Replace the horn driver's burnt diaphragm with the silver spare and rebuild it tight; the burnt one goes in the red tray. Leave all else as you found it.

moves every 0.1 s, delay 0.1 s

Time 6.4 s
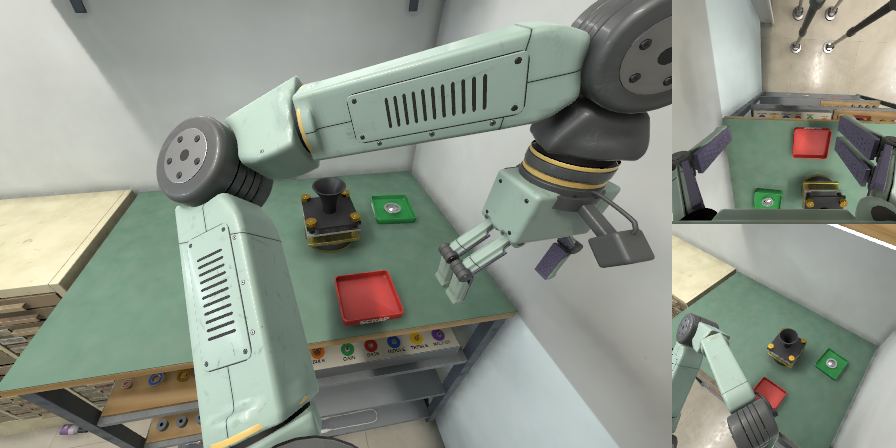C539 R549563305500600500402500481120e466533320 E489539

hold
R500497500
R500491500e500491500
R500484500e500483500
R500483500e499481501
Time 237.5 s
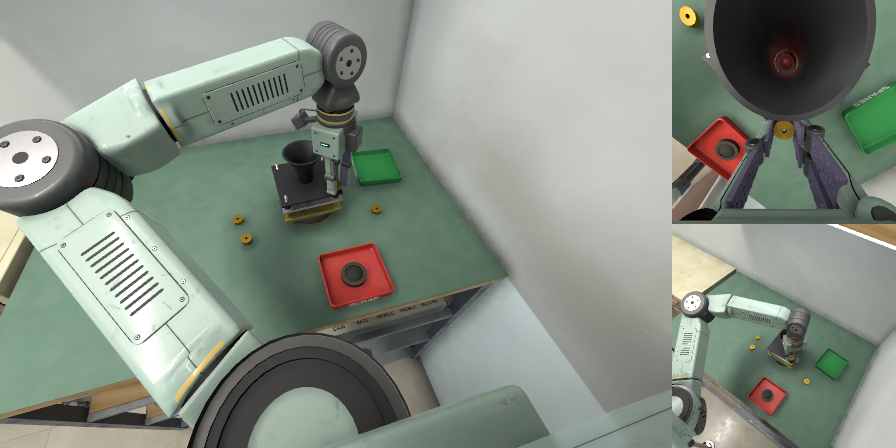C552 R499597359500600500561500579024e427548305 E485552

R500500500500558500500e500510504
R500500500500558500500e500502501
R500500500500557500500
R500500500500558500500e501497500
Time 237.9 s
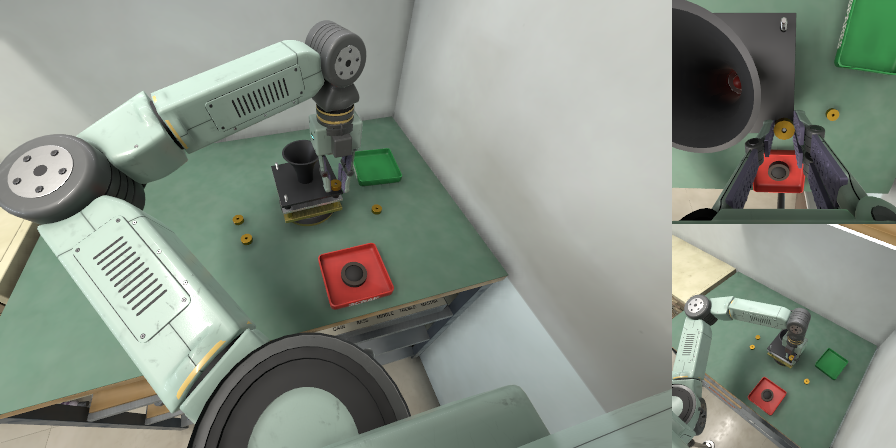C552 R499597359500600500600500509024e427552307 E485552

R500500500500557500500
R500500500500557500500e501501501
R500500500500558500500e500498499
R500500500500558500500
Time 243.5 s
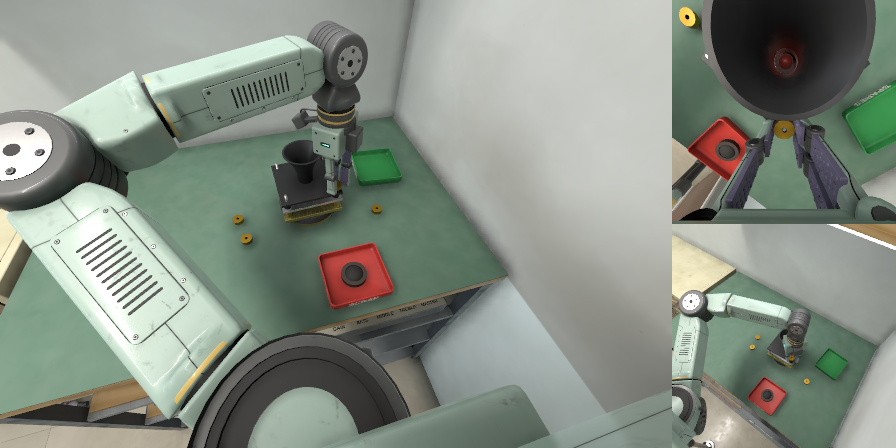C552 R499597359500600500561500580024e428545305 E485552

R500500500500559500500
R500500500500559500500
R500500500500557500500e500505502
R500500501500558500500
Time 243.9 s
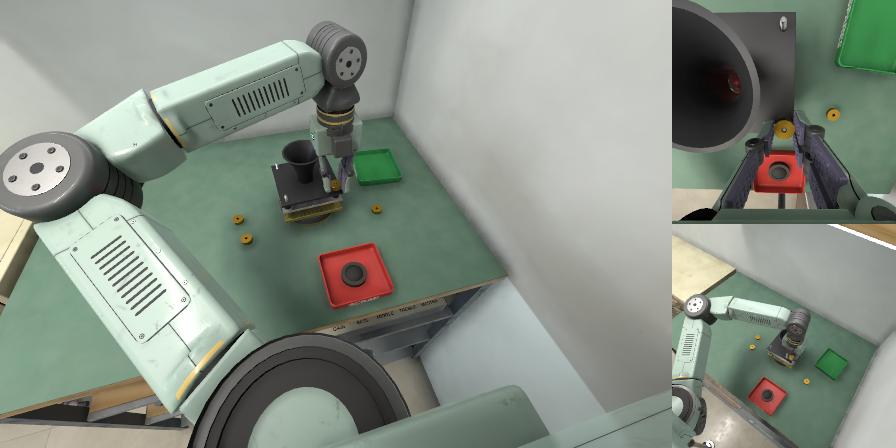C552 R499597359500600500600500509024e427551306 E485552

R500500501500558500500e500502501
R500500501500557500500e501497500
R500500501500558500500
R501500501500557500500e501500501
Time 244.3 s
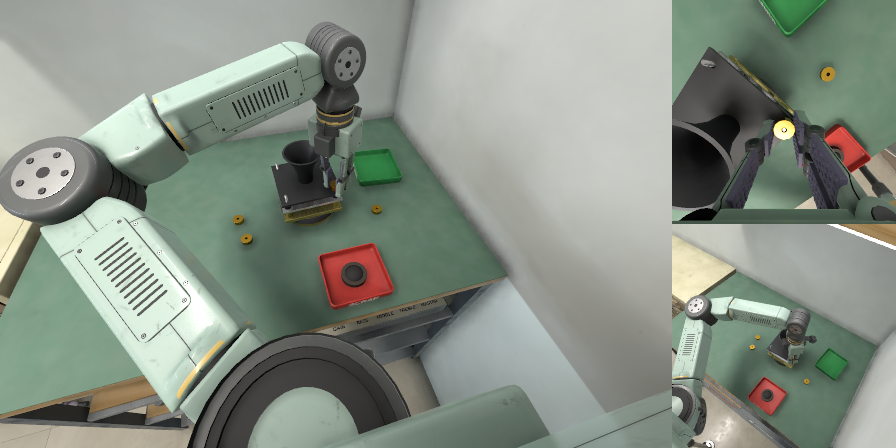C552 R499597359500600500574500433024e427552307 E485552

R501500500500557500500e502495500
R501500500500558500500
R501500500500558500500e501497500
R501500500500557500500
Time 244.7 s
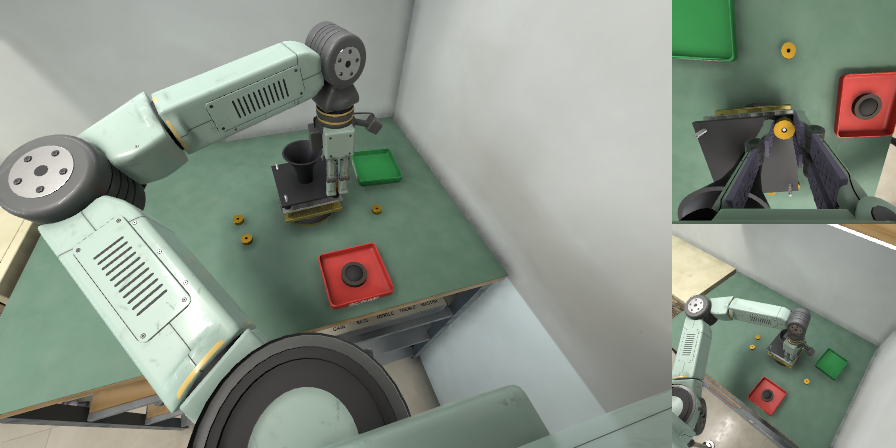C552 R499597359500600500502500400024e427551307 E485552

R501500500500559500500e500505502
R501500500500557500500e501498500
R501500500500557500500e500496499
R501500499500558500500e500500500
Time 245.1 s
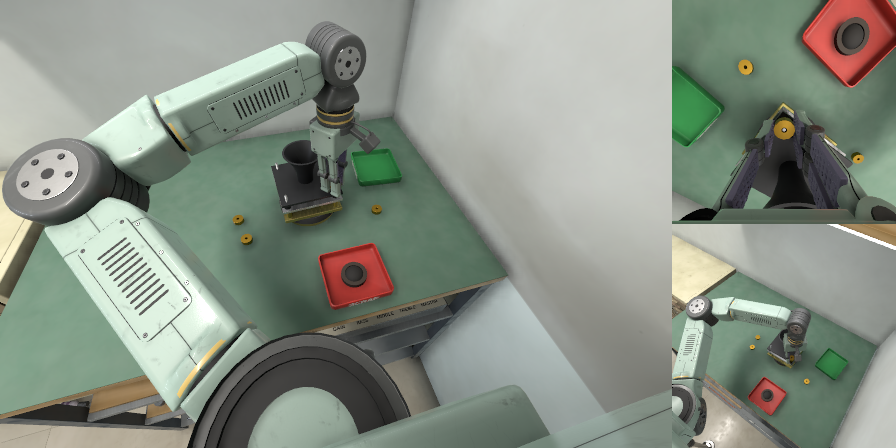C552 R499597359500600500428500430024e428551307 E485552

R501500499500559500500e500497499
R501500499500557500500
R501500499500557500500
R501500499500554500500
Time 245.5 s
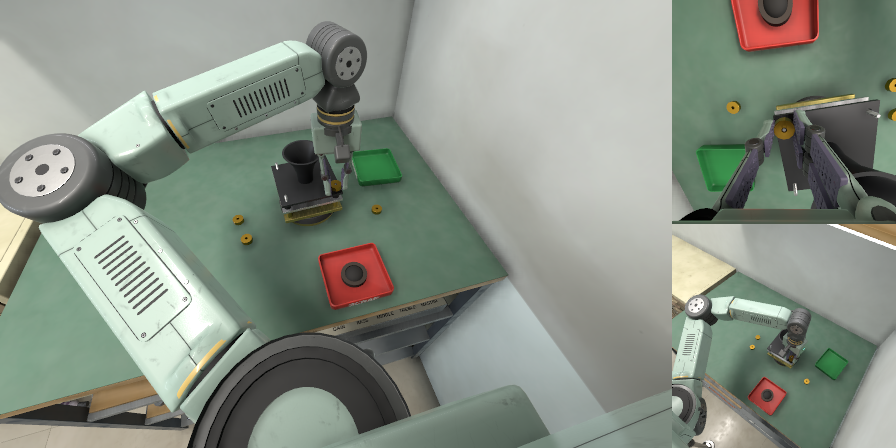C552 R499597359500600500400500506024e427553307 E485552

R500500499500535500500
R500500499500514500500
hold
hold
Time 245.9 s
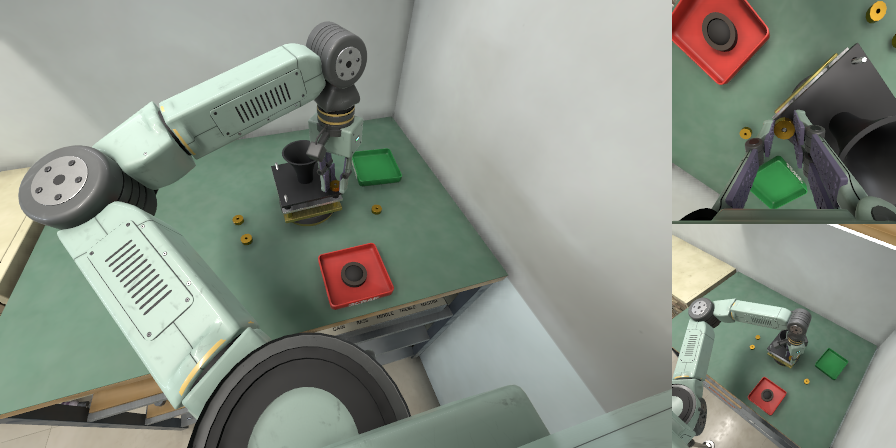C552 R499597359500600500411500546024e428555308 E485552

R500500499500498500510e499493497
R500500499500492500507e500483494
R501500499501474501500e501475492
R500499500502455501500
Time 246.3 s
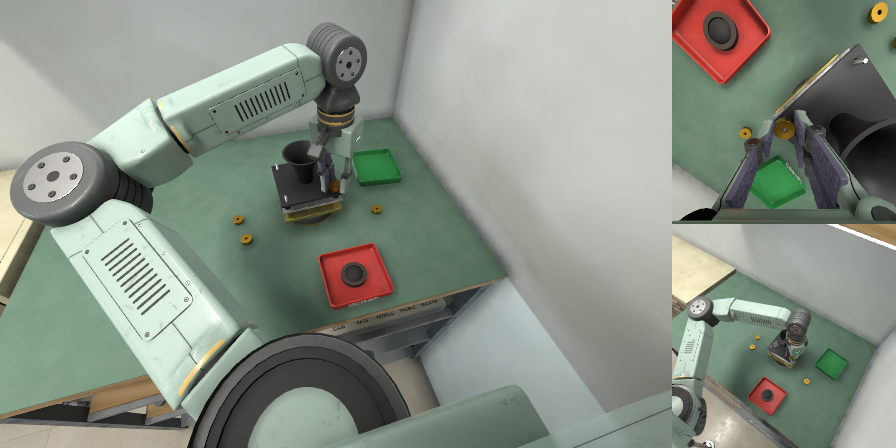C552 R500597359500600500408500539031e428550306 E485552

R500499500502445501500
R499500500502443501500e503487497
R499500500502444501500
R500500500503444501500
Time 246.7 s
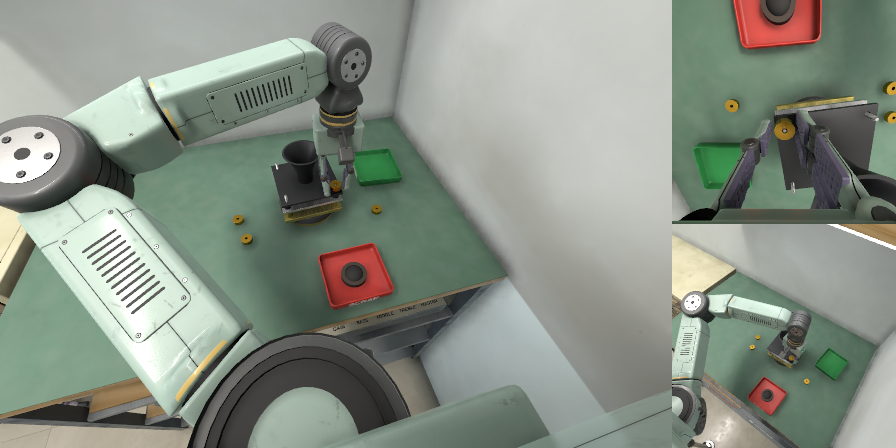C552 R499597359497600502407498464031e429543305 E485552

R500500500503442500500e504487497
R500500500503443499500e500504502
R500500501503444498500e499505502
R500500501503444498500e500498499
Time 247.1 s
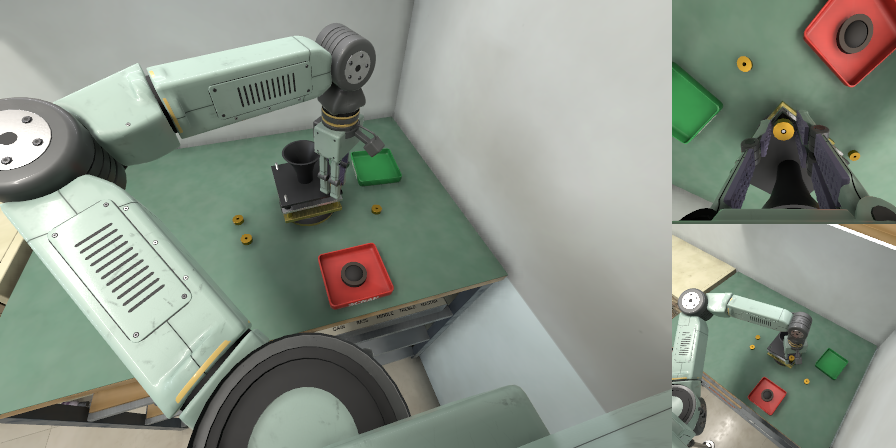C552 R500597359496600503462501407031e429541304 E485552

R500500500502443499500e500500500
R500500499502443499500
R500500500503443499500e500500500
R500499500503444499500e499502500
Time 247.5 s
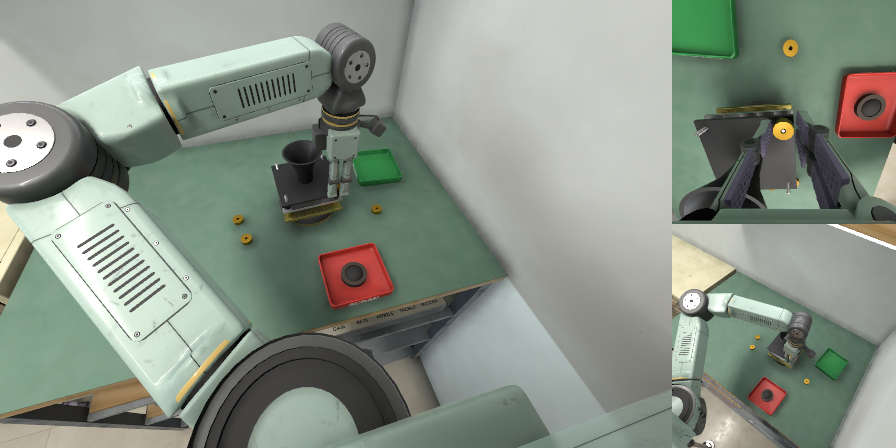C552 R500597359495600502541504409031e430540304 E485552

R500500500503443498500e499501500
R500500500503444498500e499503501
R500500500502444499500
R500501500502444498500e501500500
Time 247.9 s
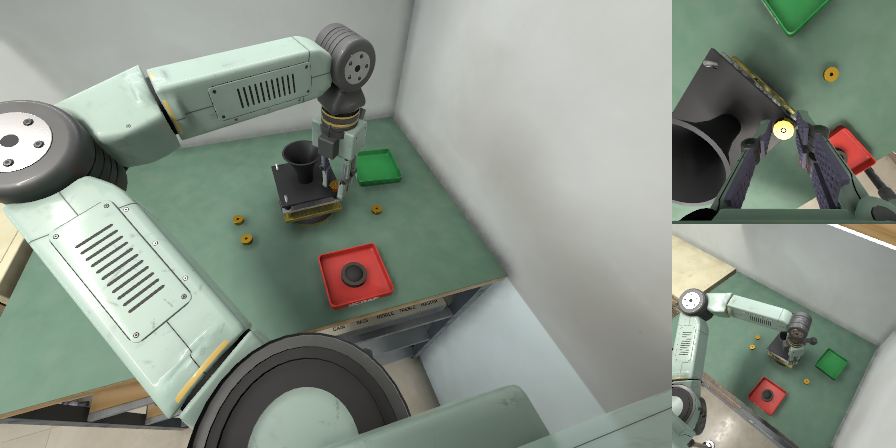C552 R500597359496600503594505467031e430540304 E485552

R500500500503443499500e500501500
R500500500503444499500e499501500
R500500500502443498500e499504501
R500500500501443497500
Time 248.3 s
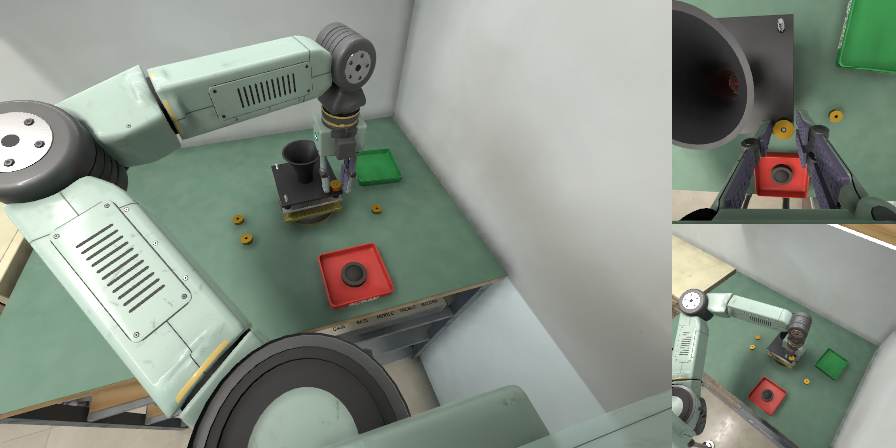C552 R500597359495600503589503545031e429541304 E485552

R499500500501442497500e499497497
R499499500500443497500e498502499
R500500500500443497500e498502499
R500501500500448498484
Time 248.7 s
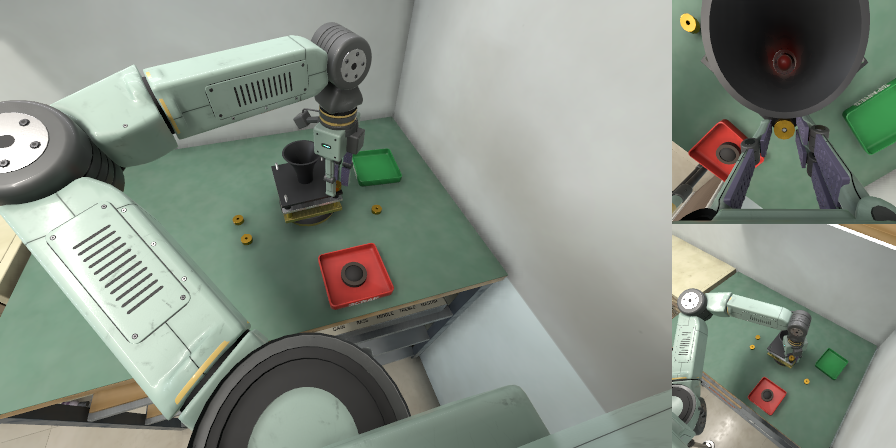C552 R499597359499600501527500596031e429541303 E485552

R500500500500465499500
R500499499500486499500
R500500500499517499500
R500500500499542500500
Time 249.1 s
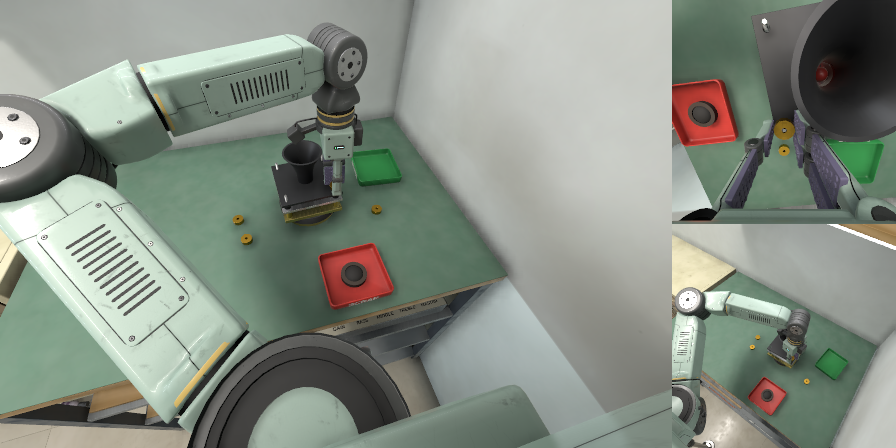C552 R499597359500600500489500599024e429539302 E485552

R500500500500555500500
R500500500500557500500e496522507
R500500500500557500500
R500500500500558500500
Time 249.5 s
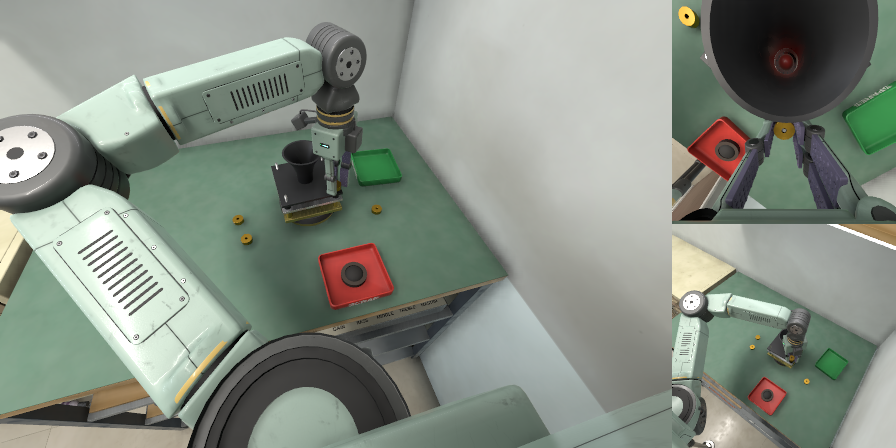C552 R499597359500600500552500585024e428545304 E485552

R500500500500558500500
R500500500500558500500e499508502
R500500500500558500500e500500500
R500500500500558500500
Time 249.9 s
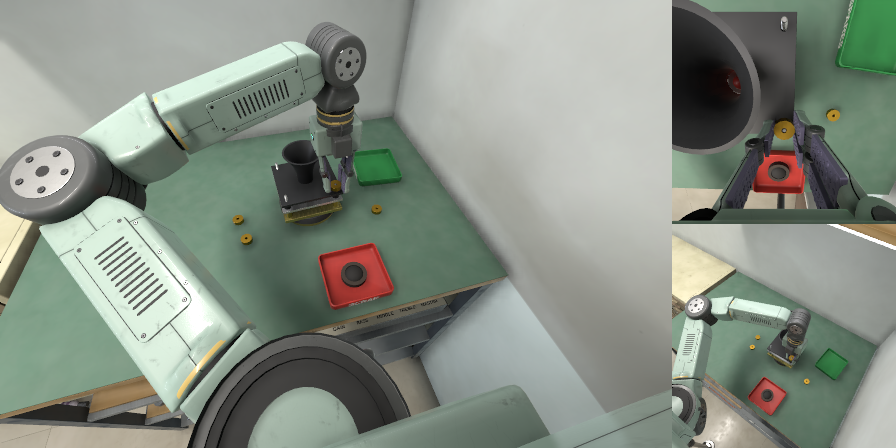C552 R499597359500600500600500509024e427551306 E485552

R500500500500557500500e500497499
R500500500500559500500
R500500500500557500500e500502501
R500500500500558500500e500498499
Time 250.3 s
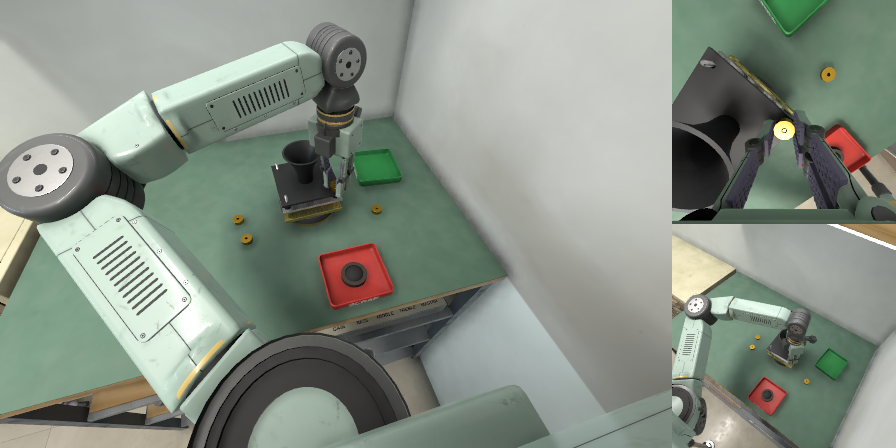C552 R499597359500600500574500433024e427552307 E485552

R500500500500558500500
R500500500500557500500e500506502
R501500500500558500500e500499500
R501500500500557500500
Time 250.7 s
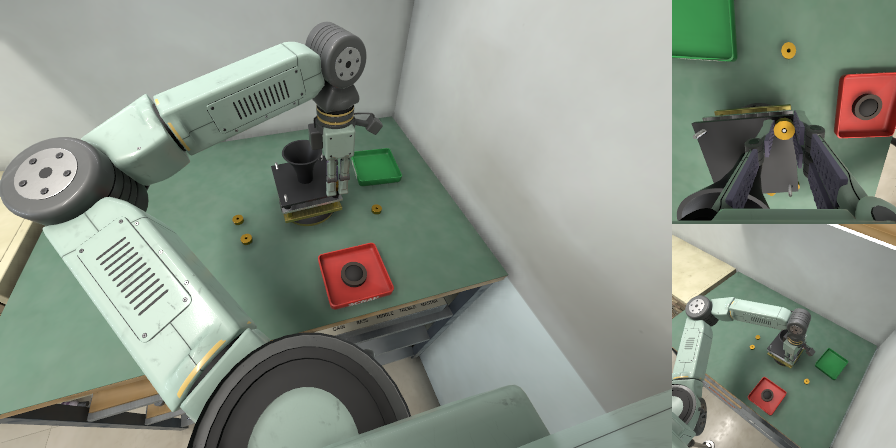C552 R499597359500600500501500400024e427552307 E485552

R501500500500558500500e500497499
R500500500500557500500e501495499
R500500500500558500500
R501500500500557500500e500497499
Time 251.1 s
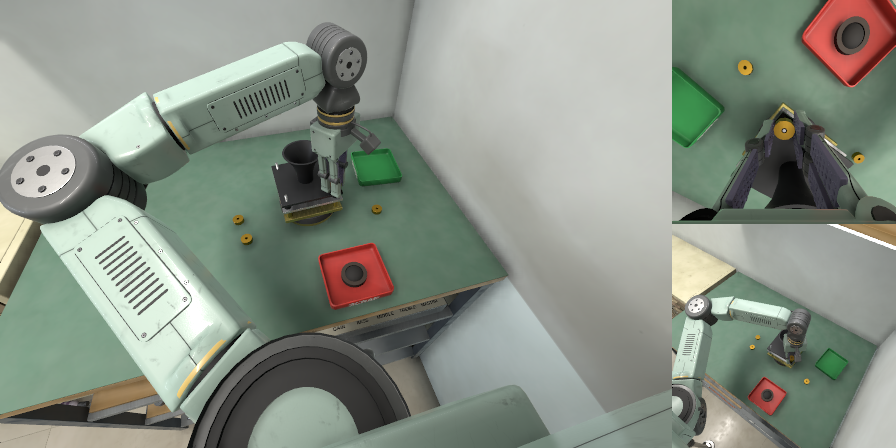C552 R499597359500600500428500431024e427552307 E485552

R501500500500558500500
R501500500500558500500e500505502
R500500500500558500500e499500499
R500500500500555500500e500497499
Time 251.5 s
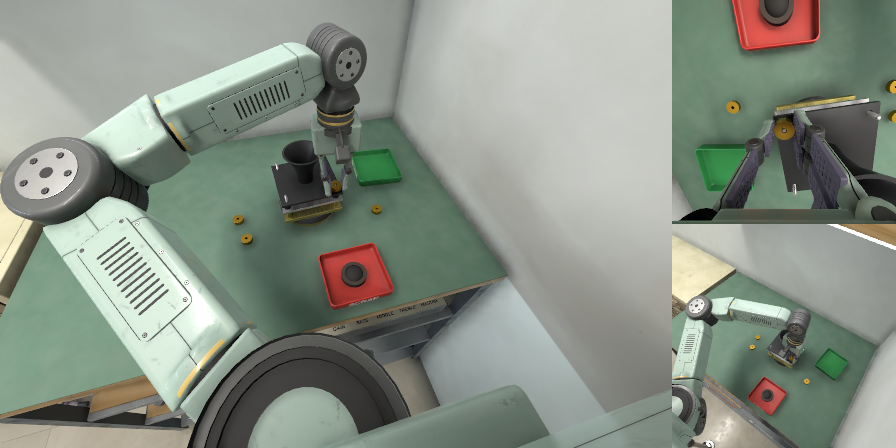C552 R499597359500600500400500506024e427552307 E485552

R500500500500536500500
hold
R501500500500502500500
hold
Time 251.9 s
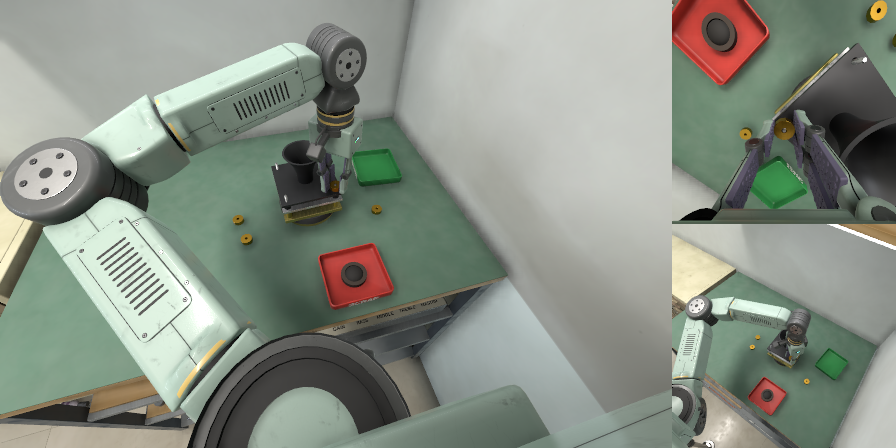C552 R499597359500600500411500546024e427552307 E485552

R501500500500500500510
R500500500500498500507
R500499500500492500500
R500499500501474501500
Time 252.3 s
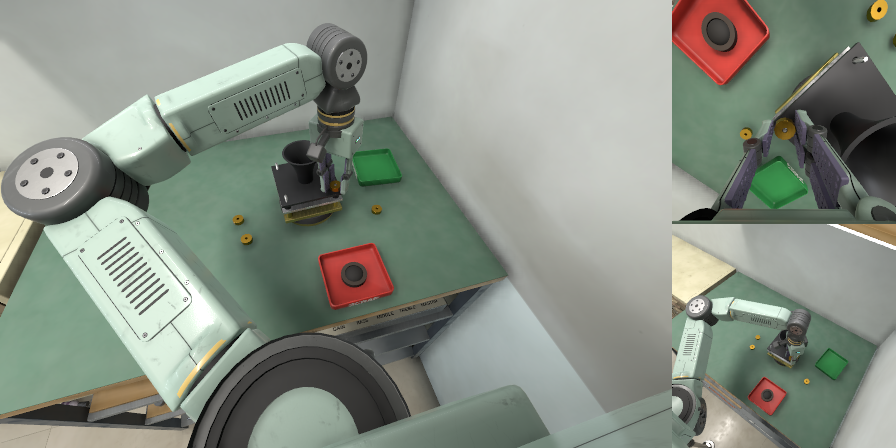C552 R499597359500600500410500544031e427552307 E485552

R500500500501455501500
R500500500502446501500
R500500500502444501500
R500500500503443501500e505476493
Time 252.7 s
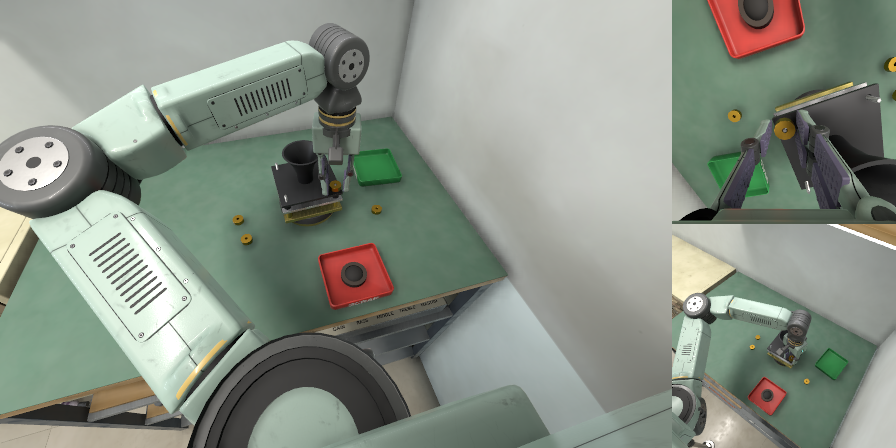C552 R500597359498600501400498494031e428547306 E485552

R500500500503443501500e504486497
R499500499503442500500e502495499
R500500500502443499500
R500500500502444498500e500500500
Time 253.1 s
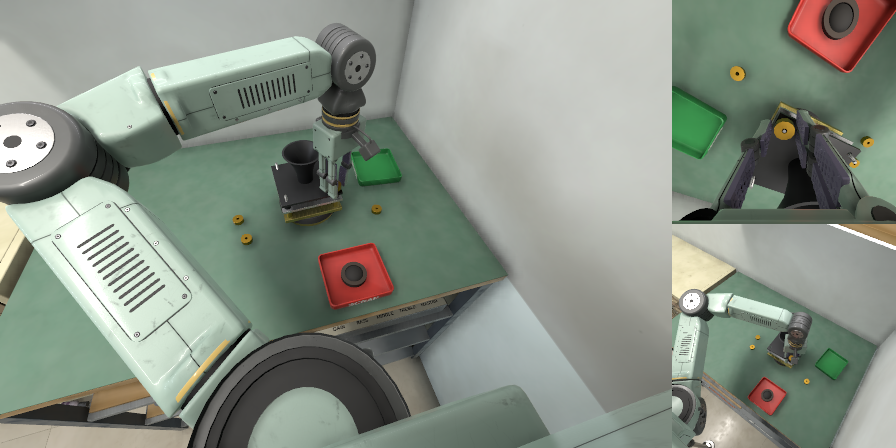C552 R499597359495600503445500416031e430540304 E485552

R500499500503444498500e499502500
R500500500503443499500e498505501
R499500500503443499500e500502501
R500500500503443498500
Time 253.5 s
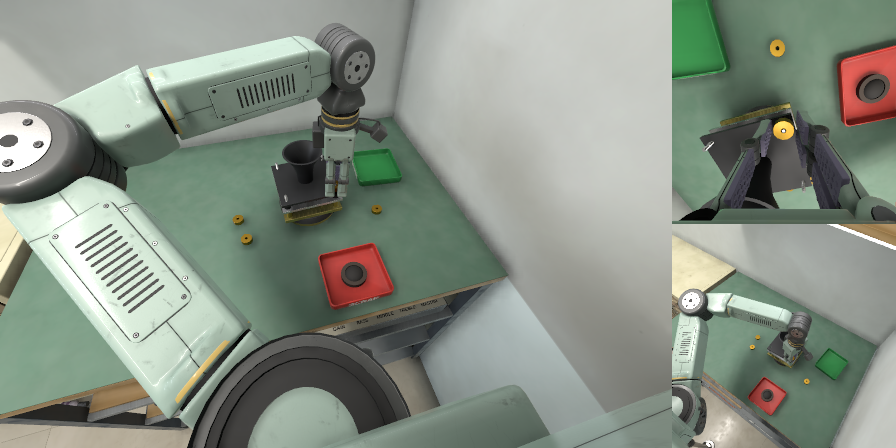C552 R500597359495600503522504402031e429541304 E485552

R500500500502443498500e500500500
R500500500502444499500e500501501
R500501501502444499500e500504502
R500500500503444499500e500502501
